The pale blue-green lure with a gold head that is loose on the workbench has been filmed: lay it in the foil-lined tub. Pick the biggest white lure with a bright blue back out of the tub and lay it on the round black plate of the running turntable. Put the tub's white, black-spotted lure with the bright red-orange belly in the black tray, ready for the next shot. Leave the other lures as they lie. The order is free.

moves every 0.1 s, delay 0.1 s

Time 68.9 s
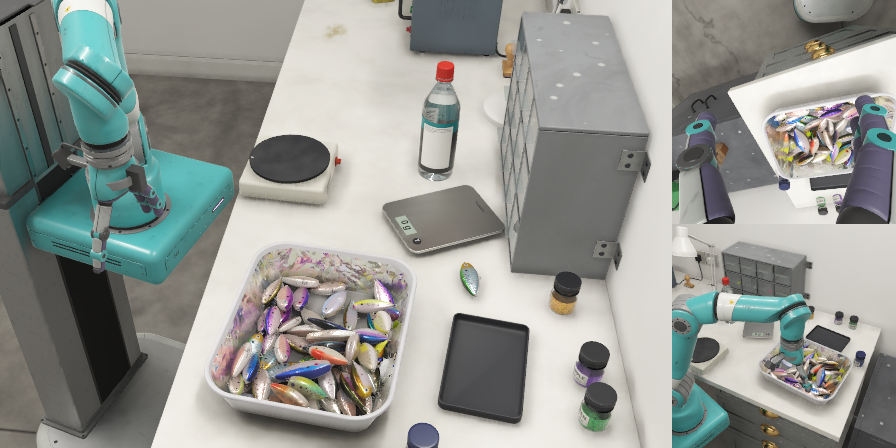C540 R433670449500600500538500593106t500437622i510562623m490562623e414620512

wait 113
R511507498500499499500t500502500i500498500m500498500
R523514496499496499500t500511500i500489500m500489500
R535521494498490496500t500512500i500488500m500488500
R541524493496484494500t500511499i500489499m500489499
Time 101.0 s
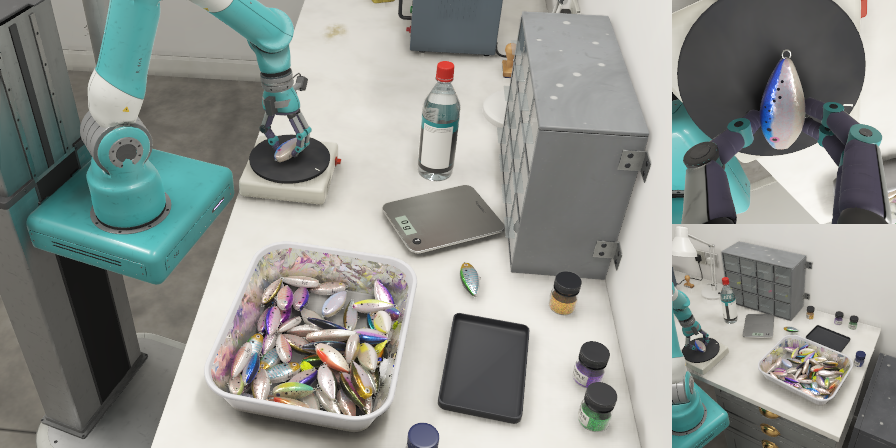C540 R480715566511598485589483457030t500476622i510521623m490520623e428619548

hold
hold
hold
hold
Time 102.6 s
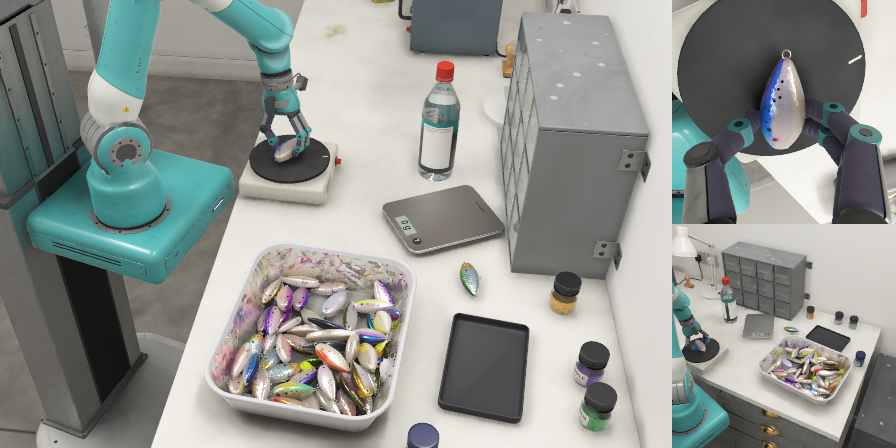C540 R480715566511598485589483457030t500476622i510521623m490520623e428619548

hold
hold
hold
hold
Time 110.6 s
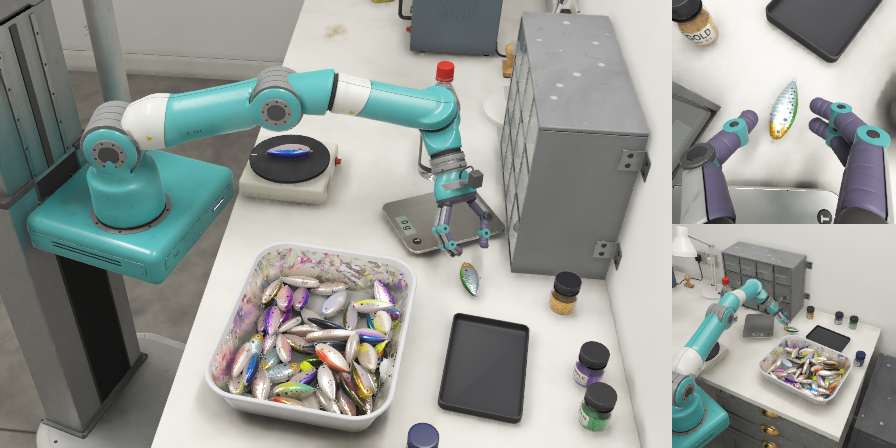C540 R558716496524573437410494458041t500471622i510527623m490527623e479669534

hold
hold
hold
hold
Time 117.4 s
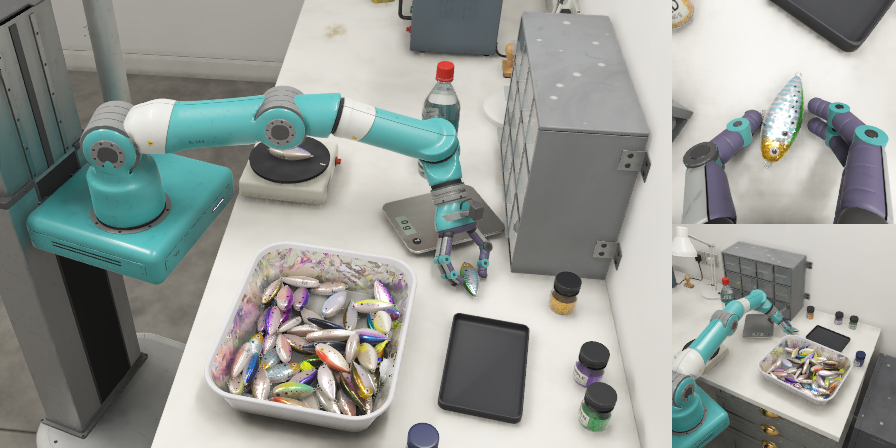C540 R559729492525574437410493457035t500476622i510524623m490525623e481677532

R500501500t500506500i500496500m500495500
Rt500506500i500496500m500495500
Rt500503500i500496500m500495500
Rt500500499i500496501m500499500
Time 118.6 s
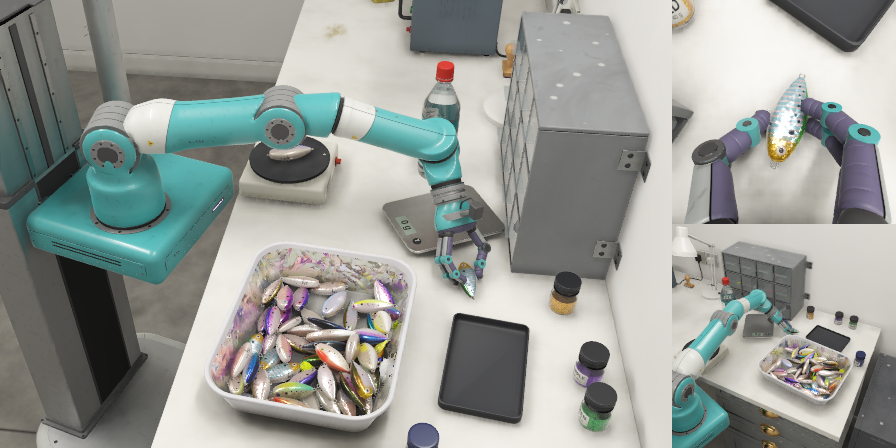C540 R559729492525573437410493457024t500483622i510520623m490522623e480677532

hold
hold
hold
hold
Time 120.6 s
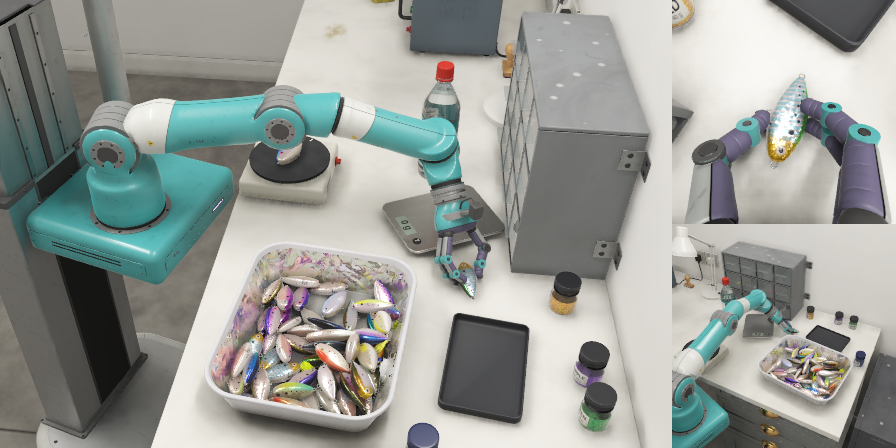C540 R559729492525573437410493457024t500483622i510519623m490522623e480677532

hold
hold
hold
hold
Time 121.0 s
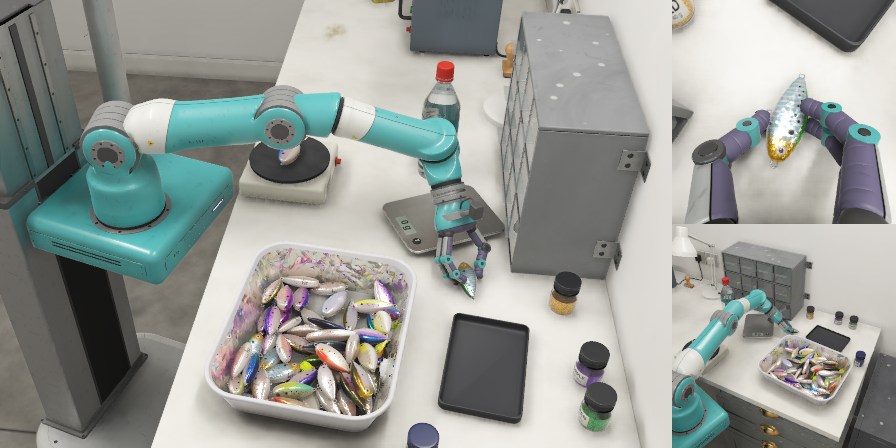C540 R559729492525573437410493457024t500483622i510519623m490522623e480677532

hold
hold
hold
hold
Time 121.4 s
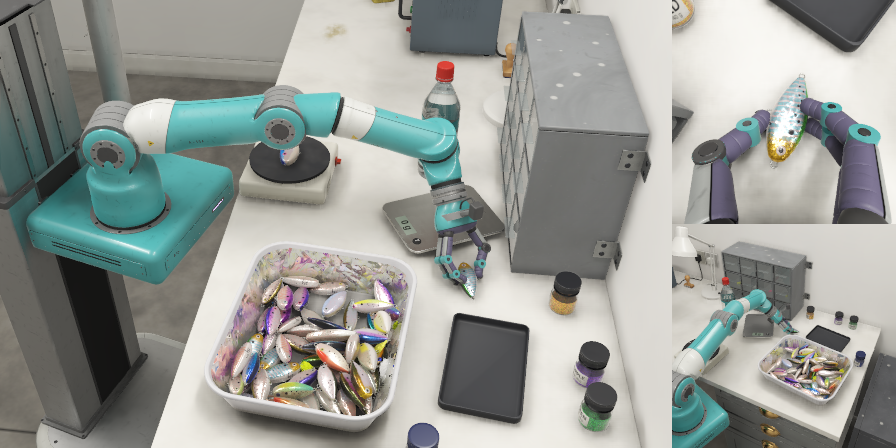C540 R559729492525573437410493457024t500483622i510519623m490522623e480677532

hold
hold
hold
hold
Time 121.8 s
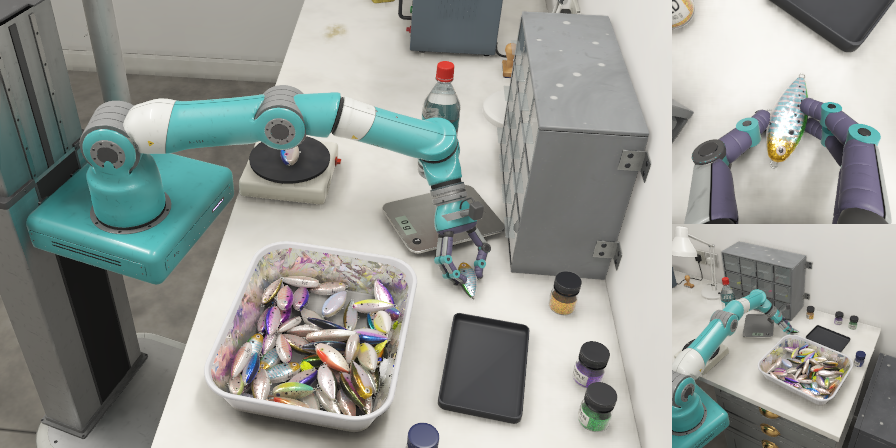C540 R559729492525573437410493457024t500483622i510519623m490522623e480677532

hold
hold
hold
hold
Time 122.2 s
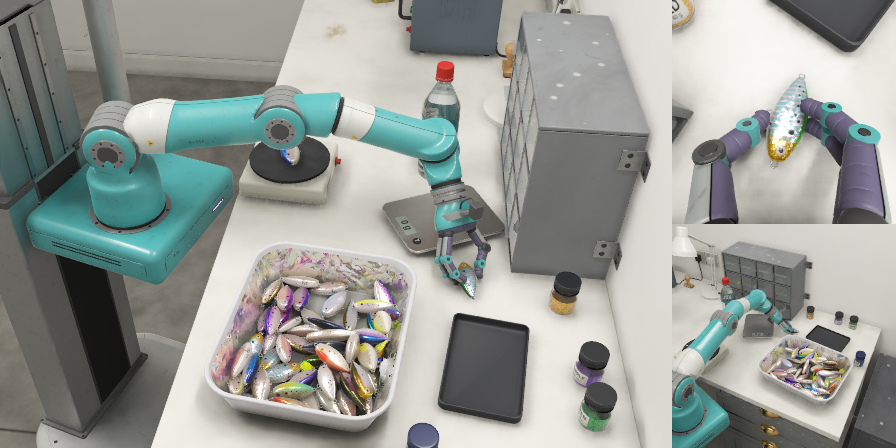C540 R559729492525573437410493457024t500483622i510519623m490522623e480677532

hold
hold
hold
R500493501
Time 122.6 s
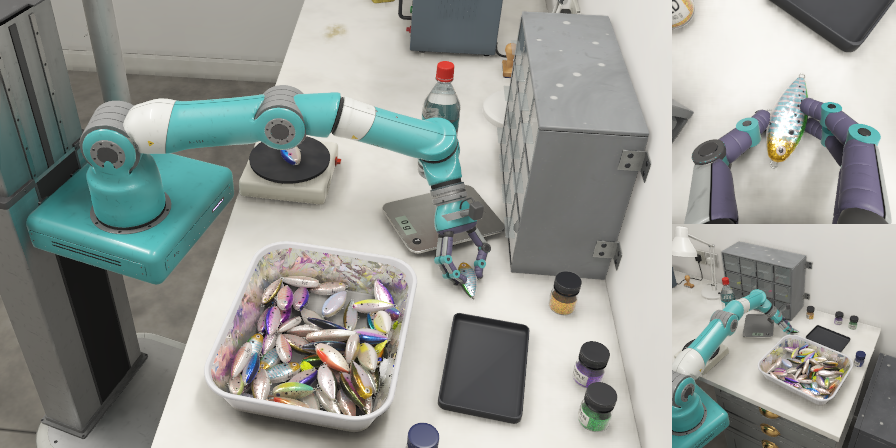C540 R559729492525573437410493457024t500483622i510519623m490522623e480677532

R499484503t500511496i500491497
R495469506501497501500t500508498i500496499
R490458507503493503500t500506498i500500501m500489496
R482457502507487507500i500503501
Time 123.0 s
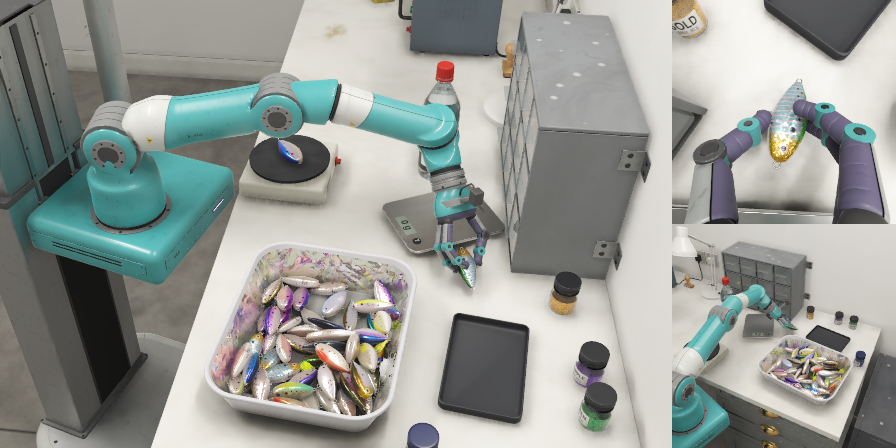C540 R557718494526575439412493453021t500483622i510514621m490523623e478665533

R474465495510483511500t500507498m500488497
R468474490511481512500t500509497i500501500m500488496
R467481488511481510500t500510496i500498499m500487496
R466486487511481508500i500495499
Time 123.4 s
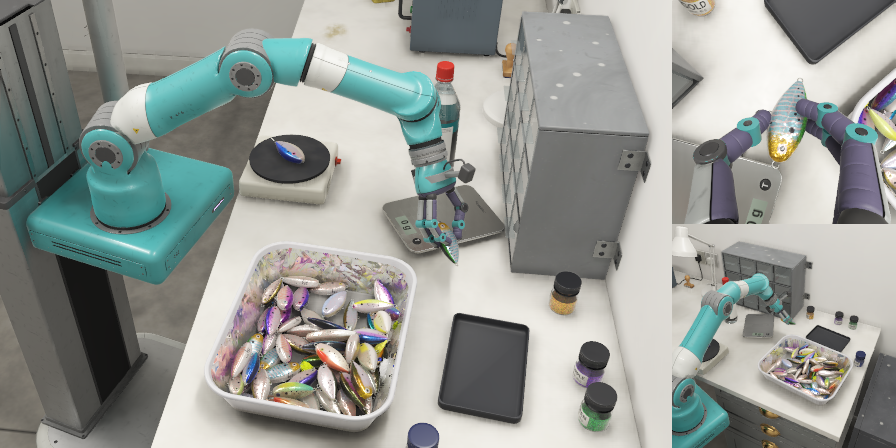C540 R547707492528585455426489434022t500483622i510516622m490523623e469649528

R466489486511482505500t500511497
R465491486509483503500m500486496
R465493487508484501500
R464495487507485499500
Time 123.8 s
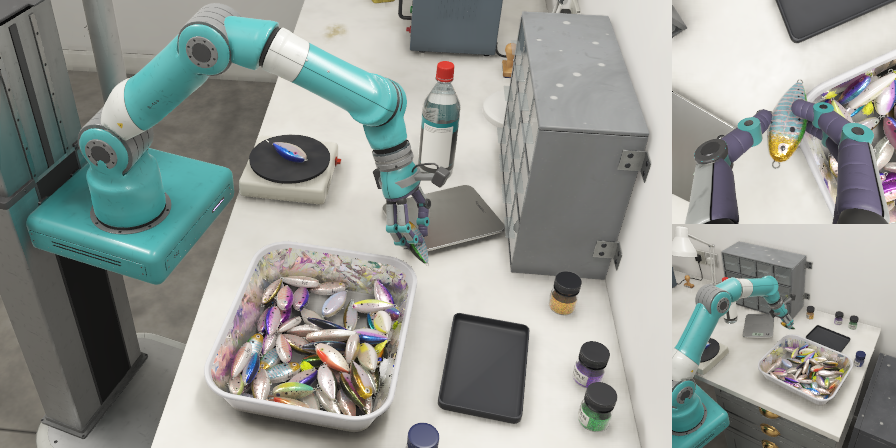C540 R532703487532592477448496415019t500484622i510512621m490523623e453633521

R464496486506486497500
R464498486504488496500t500511496m500484496
R464500487503490496500t500507497i500503501m500487497
R465501487501491495500
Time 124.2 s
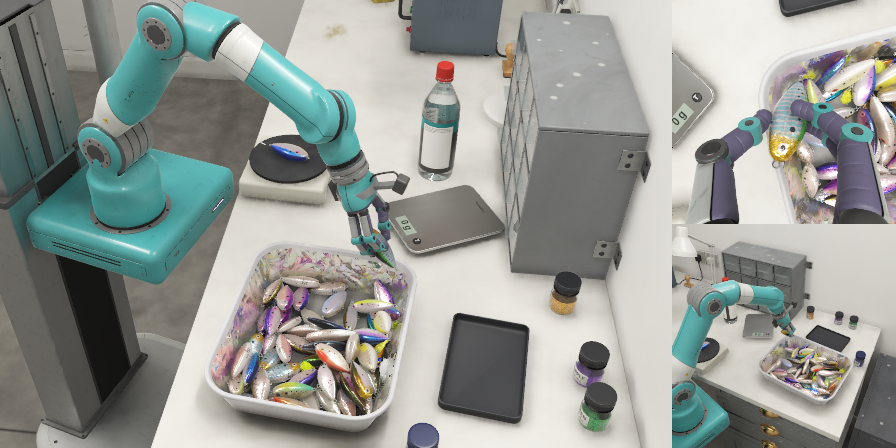C540 R517702482540591489463505407019t500484622i510512621m490523623e441626518

R465503487499492495500
R465506487498494495500i500501501
R466510488497495496500
R467518488497496498500
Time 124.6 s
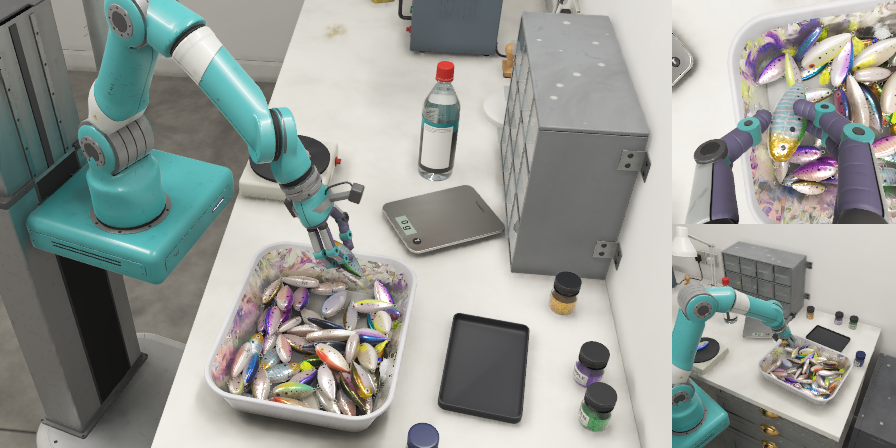C540 R502704476548587491473505404021t500483622i510514622m490523623e431622517

R471527490498498501500
R481534493501499503500
R491534497502499504500
R497527499502499503500
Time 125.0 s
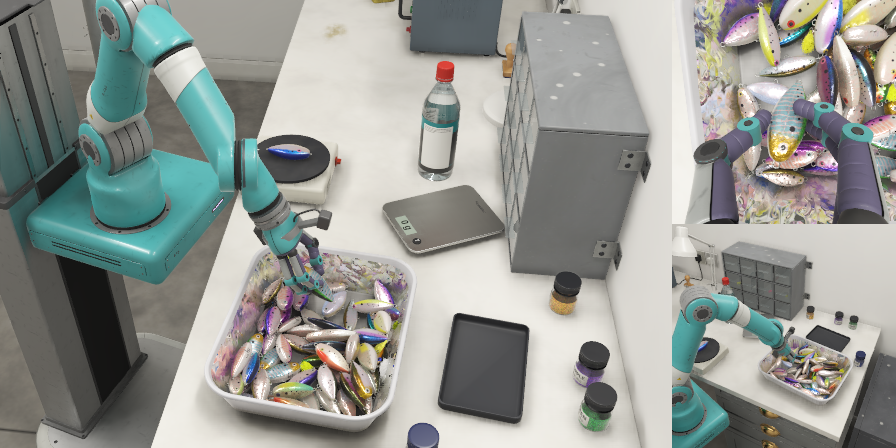C540 R494716473546588492475504403021t500483622i510514622m490523623e432624513

R499518500
R500509500
hold
hold
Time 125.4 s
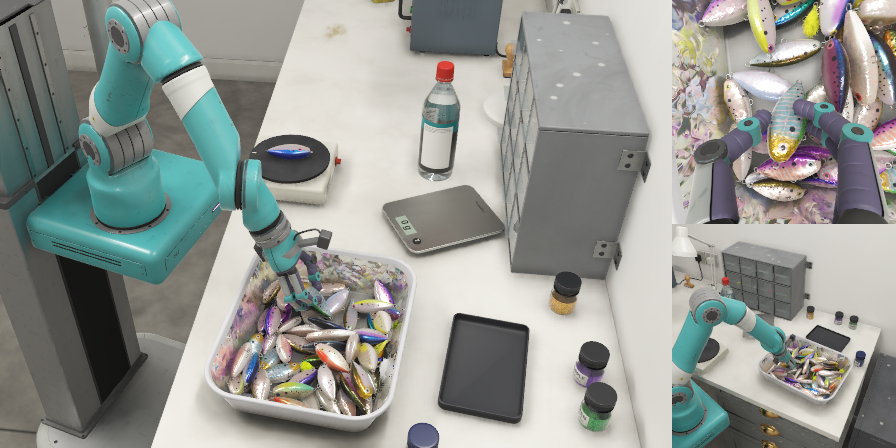C540 R494721473545589493475505403021t500483622i510514622m490523623e434625510

hold
hold
hold
R501499500
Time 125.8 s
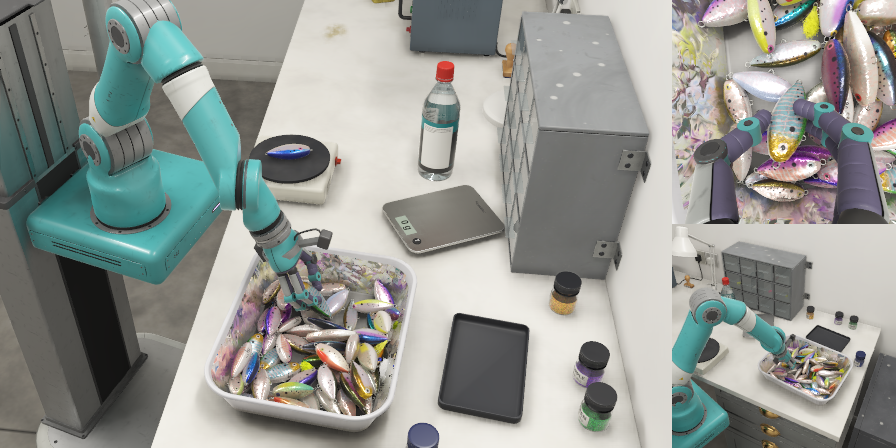C540 R494721473545589493475505403021t500483622i510514622m490523623e434625511

hold
hold
Ri500499499m500488497
hold
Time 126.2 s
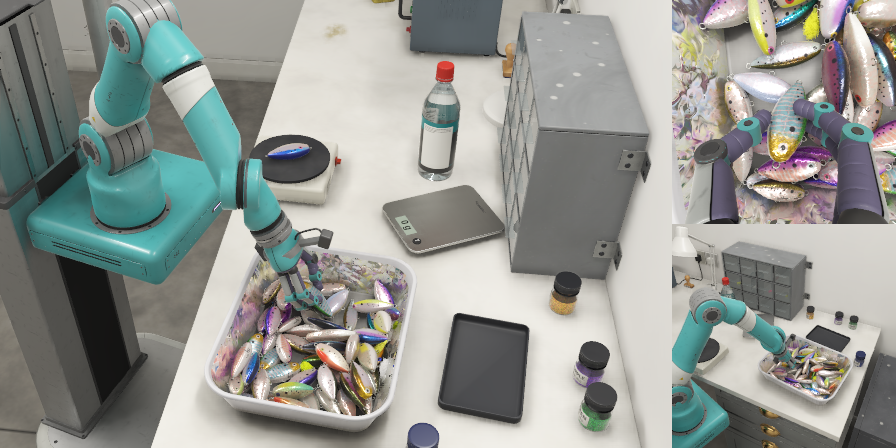C540 R494721473545589493475505403021t500483622i510514622m490523623e434625511

hold
hold
hold
hold
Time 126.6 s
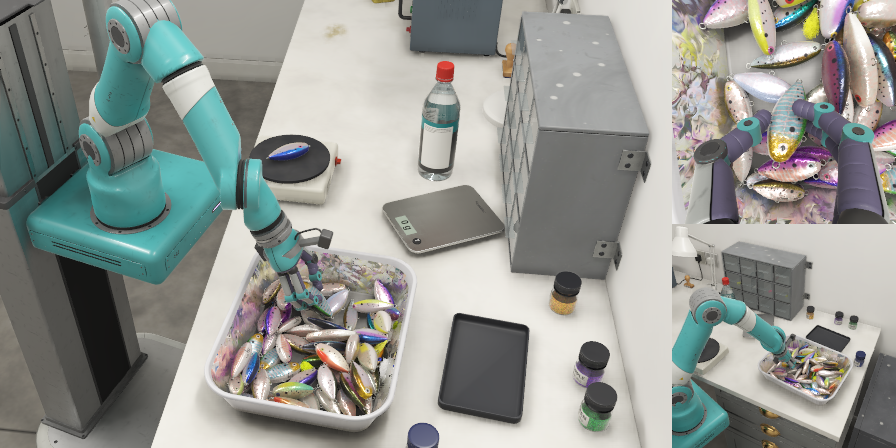C540 R494721473545589493475505403020t500483622i510513621m490523623e434625511

hold
hold
hold
hold
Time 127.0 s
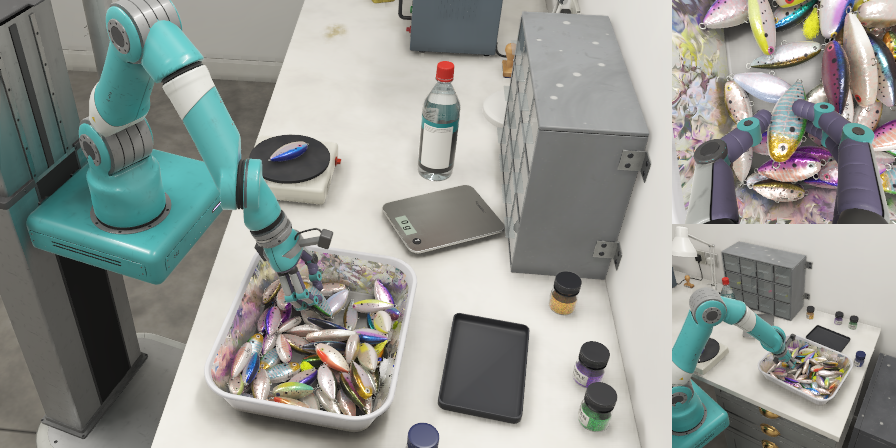C540 R494721473545589493475505403020t500483622i510513621m490523623e434625511

hold
hold
hold
hold
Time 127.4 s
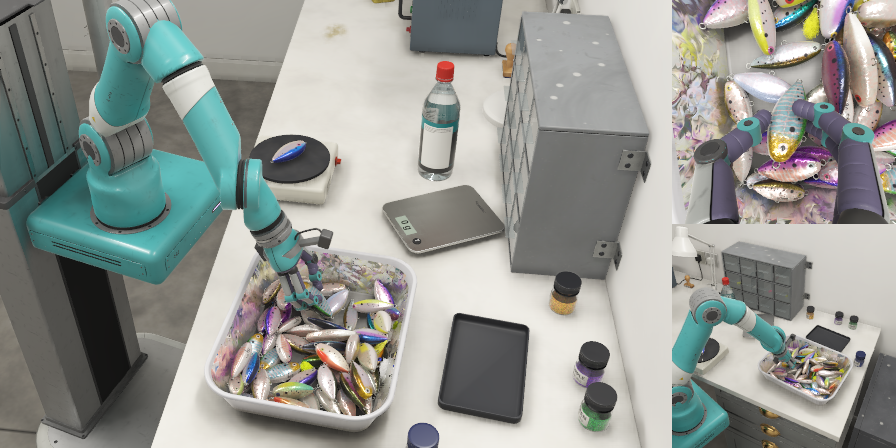C540 R494721473545589493475505403020t500483622i510513621m490523623e434625511

hold
hold
hold
hold
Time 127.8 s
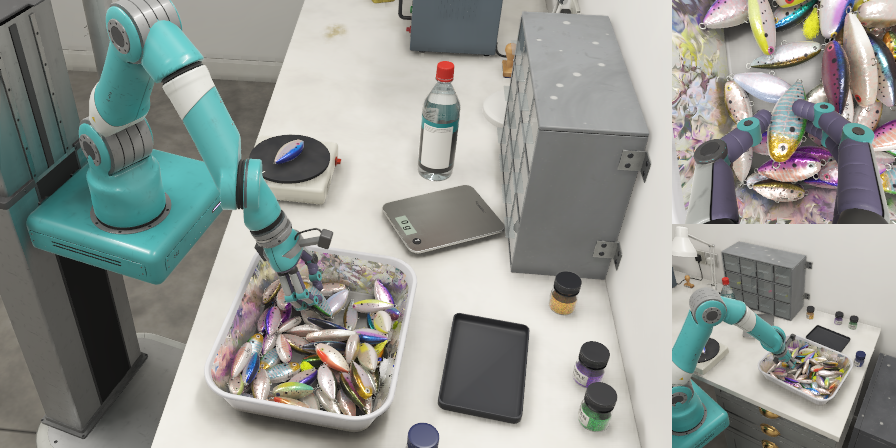C540 R494721473545589493475505403020t500483622i510513621m490523623e434625511

hold
hold
hold
hold
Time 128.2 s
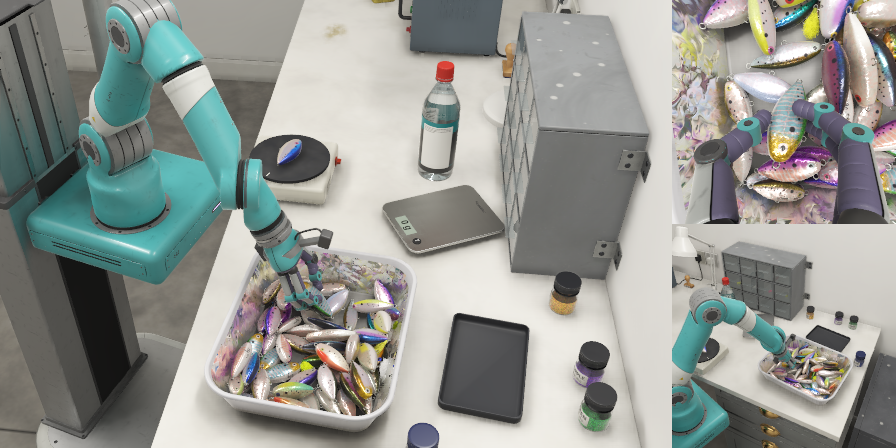C540 R494721473545589493475505403020t500483622i510513621m490523623e434625511

hold
hold
hold
hold
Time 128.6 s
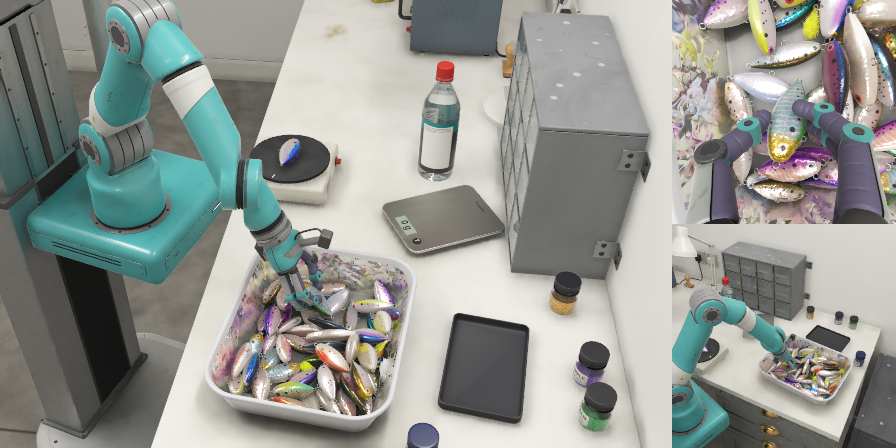C540 R494721473545589493475505403020t500483622i510513621m490523623e434625511

hold
hold
hold
hold
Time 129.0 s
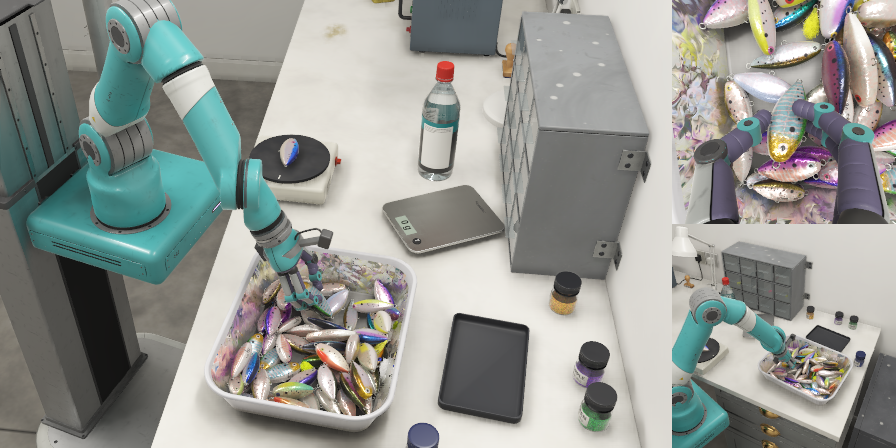C540 R494721473545589493475505403020t500483622i510513621m490523623e434625511

hold
hold
hold
hold
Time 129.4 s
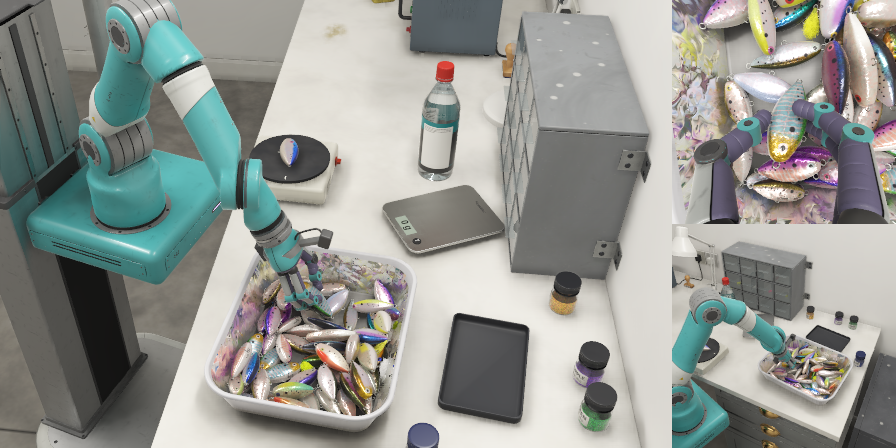C540 R494721473545589493475505403020t500483622i510513621m490523623e434625511

hold
hold
hold
hold
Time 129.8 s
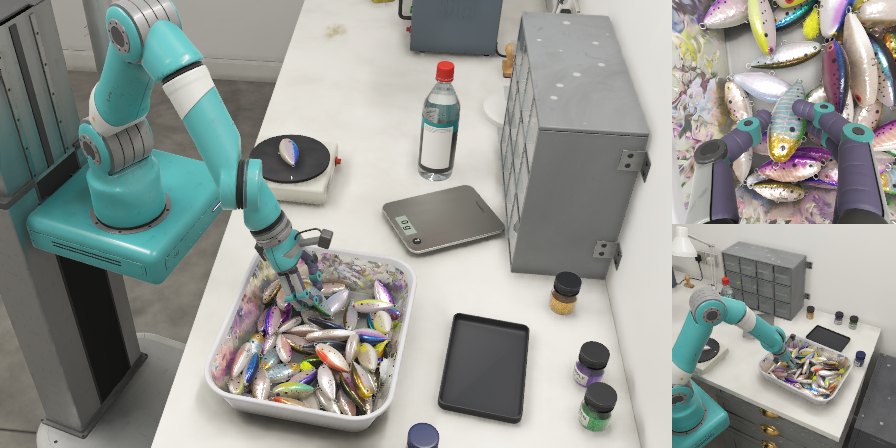C540 R494721473545589493475505403020t500483622i510513621m490523623e434625511

hold
hold
hold
hold
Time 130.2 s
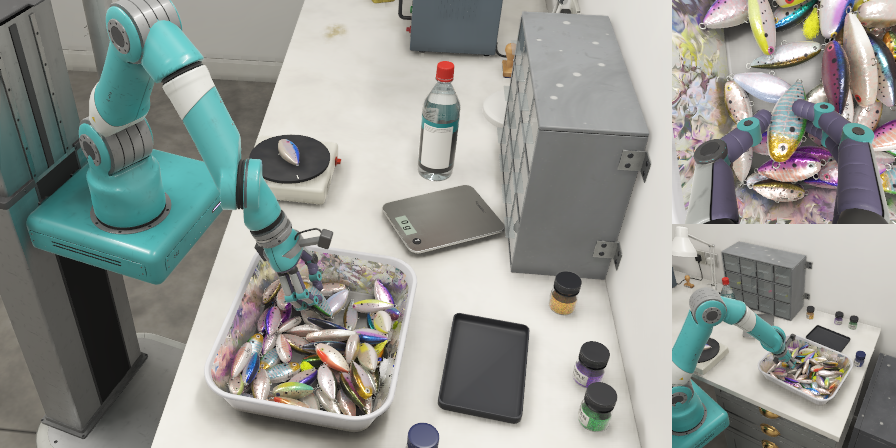C540 R494721473545589493475505403020t500483622i510513621m490523623e434625511

hold
hold
hold
hold
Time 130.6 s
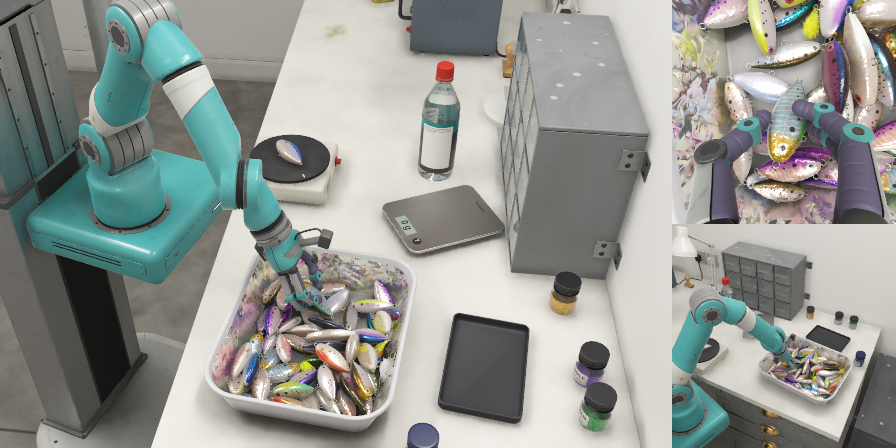C540 R494721473545589493475505403020t500483622i510513621m490523623e434625511

hold
hold
hold
hold
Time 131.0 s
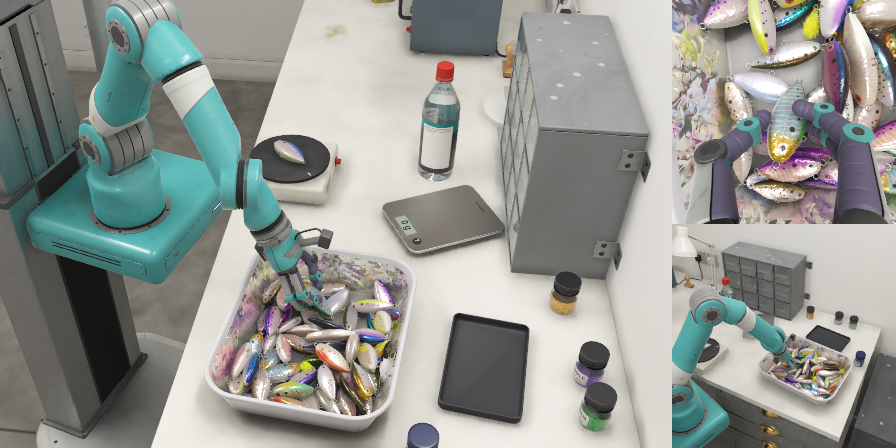C540 R494721473545589493475505403020t500483622i510513621m490523623e434625511

hold
hold
hold
hold
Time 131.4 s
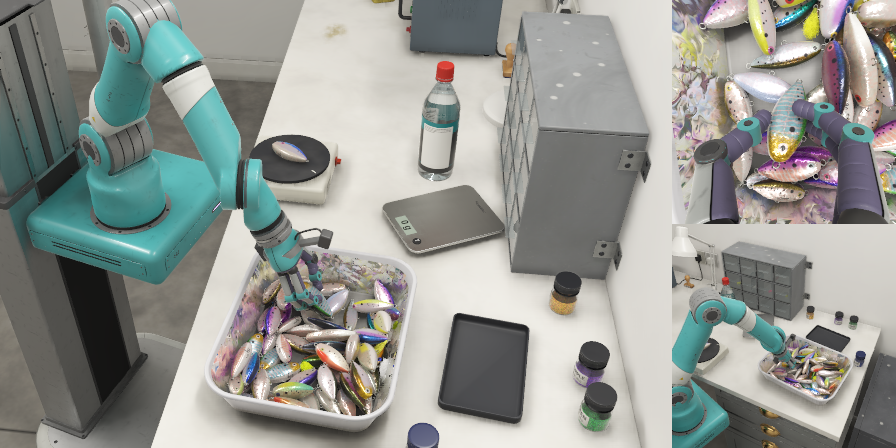C540 R494721473545589493475505403020t500483622i510513621m490523623e434625511

hold
hold
hold
hold
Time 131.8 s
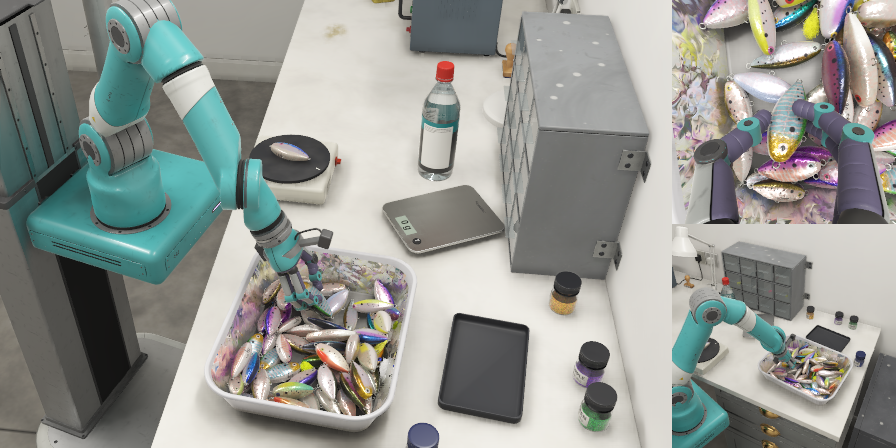C540 R494721473545589493475505403020t500483622i510513621m490523623e434625511

hold
Ri500501500m500487496
hold
hold
